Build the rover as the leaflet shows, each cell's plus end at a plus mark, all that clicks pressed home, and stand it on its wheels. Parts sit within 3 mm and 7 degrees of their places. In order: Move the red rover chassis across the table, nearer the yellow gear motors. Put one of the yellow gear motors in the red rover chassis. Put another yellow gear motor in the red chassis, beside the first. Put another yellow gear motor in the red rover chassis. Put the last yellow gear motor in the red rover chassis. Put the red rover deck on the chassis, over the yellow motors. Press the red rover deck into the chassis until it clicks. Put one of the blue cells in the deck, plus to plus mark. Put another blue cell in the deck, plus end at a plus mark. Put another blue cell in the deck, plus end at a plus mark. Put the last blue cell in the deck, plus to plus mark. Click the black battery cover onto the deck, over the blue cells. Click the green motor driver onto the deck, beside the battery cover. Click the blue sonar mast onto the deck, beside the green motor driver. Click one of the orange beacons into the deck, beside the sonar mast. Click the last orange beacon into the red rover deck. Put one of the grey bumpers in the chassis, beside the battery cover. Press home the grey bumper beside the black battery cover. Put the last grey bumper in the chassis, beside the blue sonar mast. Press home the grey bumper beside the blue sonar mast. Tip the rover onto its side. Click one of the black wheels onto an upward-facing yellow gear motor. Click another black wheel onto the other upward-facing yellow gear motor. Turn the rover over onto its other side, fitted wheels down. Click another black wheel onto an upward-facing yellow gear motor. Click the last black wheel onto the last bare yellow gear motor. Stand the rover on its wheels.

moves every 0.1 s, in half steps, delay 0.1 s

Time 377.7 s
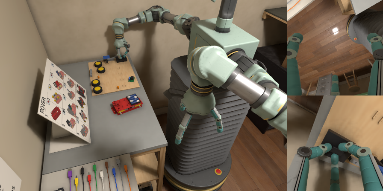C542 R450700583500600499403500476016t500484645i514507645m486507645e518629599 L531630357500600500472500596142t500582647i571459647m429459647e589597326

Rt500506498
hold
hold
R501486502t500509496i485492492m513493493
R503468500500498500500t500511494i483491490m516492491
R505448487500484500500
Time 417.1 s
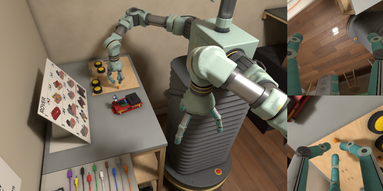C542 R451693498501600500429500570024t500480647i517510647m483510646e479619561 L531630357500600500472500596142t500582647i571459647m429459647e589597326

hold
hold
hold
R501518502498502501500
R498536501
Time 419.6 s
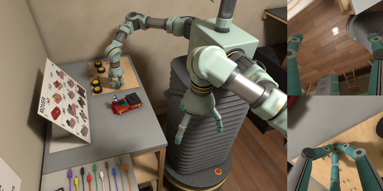C542 R450700498500600500429500571006t500489646i509505646m490506646e479623560 L531630357500600500472500596142t500582647i571459647m429459647e589597326

R499432447500548500500
R494426416500576500500m518490488
R493424397500594500500
R492422385500604500500
R495424383500608500500
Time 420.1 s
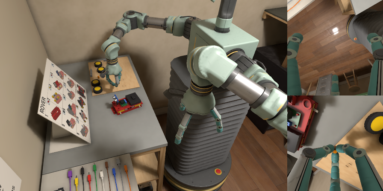C542 R449688485500600500463500593006t500489646i509505646m490506646e475619552 L531630357500600500472500596142t500582647i571459647m429459647e589597326

R496436387500608500500
R496458397500604500500
R497504424500576500500
R499548450500544500500
R500576476
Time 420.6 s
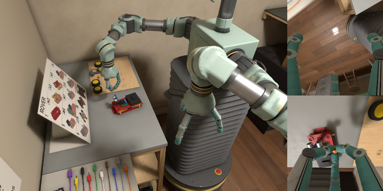C542 R447681464500600500530500596006t500489646i509505646m490506646e470619531 L532630357500600500472500596142t500582647i571459647m429459647e589597326

R501578492
R502556499
R501530502
R501510502498500501500
hold
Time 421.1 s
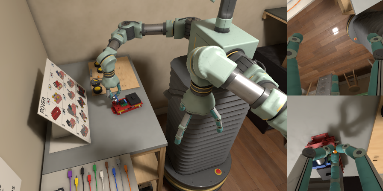C542 R447692462500600500532500595006t500489646i509505646m490506646e470625529 L531630357500600500472500596142t500582647i571459647m429459647e589597326

hold
hold
R505504494502500499500
R507510485
R508510484500500497500
R505506489
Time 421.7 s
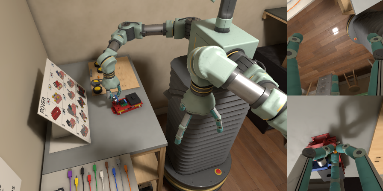C542 R448694461501600501532499595006t500489646i509505646m490506646e470626527 L531630357500600500472500596142t500582647i571459647m429459647e589597326

R503508498
R501512502500500500500
hold
R501506502
hold
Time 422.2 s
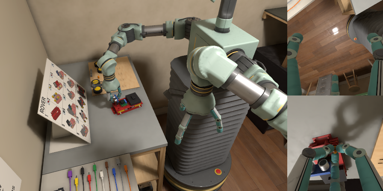C542 R448695460501600500532499595006t500489646i509505646m490506646e470627526 L531630357500600500472500596142t500582647i571459647m429459647e589597326

hold
R500508503t500521487i474484480m526485480
R500514503t500528480i467480469m533481470
R501520502m534480469
R502524503
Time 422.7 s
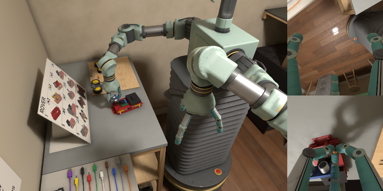C542 R448697460501600500532499595005t500490645i508505646m490506645e470628526 L532630357500600500472500596142t500582647i571459647m429459647e589597326

R502524503
hold
Ri467481469
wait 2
R501512504
R501502504
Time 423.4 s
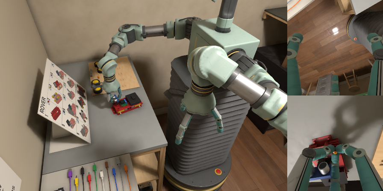C542 R448697460501600500532500595005t500491645i508505645m490506645e470629526 L532630357500600500472500596142t500582647i571459647m429459647e588597326

R501492504
R502484503
R502482503
hold
hold
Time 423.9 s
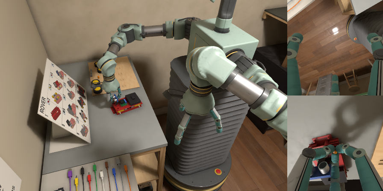C542 R448696460501600501532499595005t500490645i508505645m490506645e470627526 L531630357500600500472500596142t500582647i571459647m429459647e589597326

hold
hold
hold
R501500502t500530478i464478463m537479464
R501502502t500525483i469482472m532482473
Rt500509495i488493493m512493493
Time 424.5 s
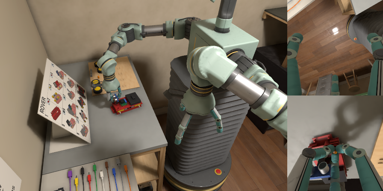C542 R448696460501600501532499595005t500490645i508505645m490506645e470627526 L531630357500600500472500596142t500582647i571459647m429459647e589597326

Rt500499500i501500500m499500500
Rt500498500i501501500m498501500
Rt500498499i501501499
hold
hold
hold
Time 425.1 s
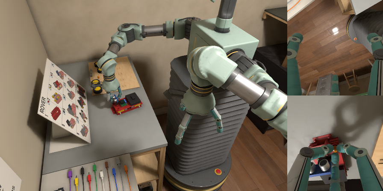C542 R448696460501600501532499595011t500487645i510506645m488507646e470627526 L531630357500600500472500596142t500582647i571459647m429459647e589597326

hold
R497476510
R494450516
R494422516t500500501i502501501e499458513
R496408515500502500500t500495501i506503501m496502500e500452510
R488408528500510500500t500494502i506503501m496502501
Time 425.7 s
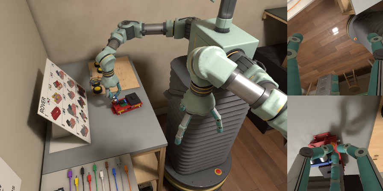C542 R447687462501600500532499595013t500486645i512508646m487508646e470622528 L531630357500600500472500596142t500582647i571459647m429459647e589597326

R479422549500520500500t500495501m496502501
R462456581500534500500
R449492607500546500500i501501500
R440518626500554500500t500499500
R436532634500558500500
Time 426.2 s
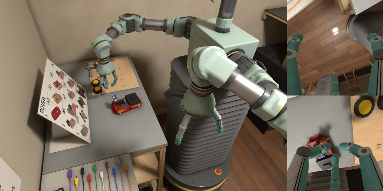C542 R440679477501600500553499585023t500481646i517510646m483510647e472618539 L531630357500600500472500596142t500582647i571459647m429459647e589597326

R434536638500558500500i501500500
R435536637501558502500
R435536637501558502500
R435536637501558502500
R435536637501560502500
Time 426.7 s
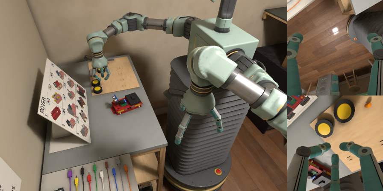C542 R426686503501600500582499558024t500480646i517510646m483510647e476622553 L531630357500600500472500596142t500582647i571459647m429459647e589597326

R436536634501558502500
R444534618501552502500
R455530596500540503500
R472522561500526503500
R487510534
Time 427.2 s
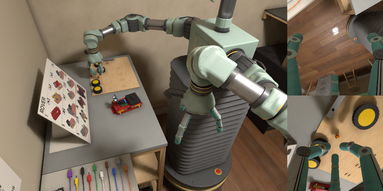C542 R416693525500600500596500529024t500480646i517510646m483510647e478626558 L531630358500600500472500596142t500582647i571459647m429459647e589597326

hold
hold
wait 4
R503498498
hold
hold
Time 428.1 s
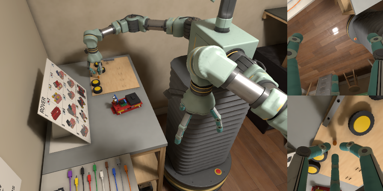C542 R415694526500600500596500526024t500480646i517510646m483510647e478627558 L531630358500600500472500596142t500582647i571459647m429459647e589597326

hold
hold
R501518502
R501536502500502500500
R501546502
R501542502
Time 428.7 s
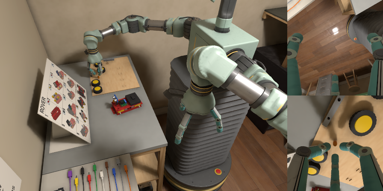C542 R415697526500600500597500526024t500480646i517510646m483510647e478629557 L531630358500600500472500596142t500582647i571459647m429459647e589597326

R503528500
R503514500500500500500
hold
Rt500504500i497498500m504498500
Rt500505500i496498500
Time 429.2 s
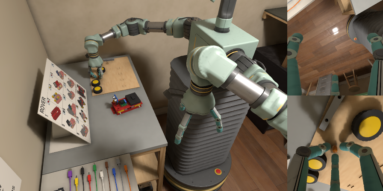C542 R415702526500600500597500526023t500480646i517510646m483510647e478631556 L531630358500600500472500596142t500582647i571459647m429459647e589597326

Ri496498500m504497500
Rt500505500i496498500m504497500
Rt500505500i496498500m504497500
Rt500505500i496498500m505498500
Rt500501500i498499500m501500500
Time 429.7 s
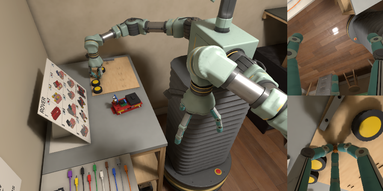C542 R415702526500600500597500526010t500488647i512507647m489506647e478631556 L531630358500600500472500596142t500582647i571459647m429459647e589597326

Rt500503498i496497497m505497497
Rt500506496i492495494m509495494
Rt500509495i489494493m512493492
Rt500508496m511494494
Ri490495495m510494494
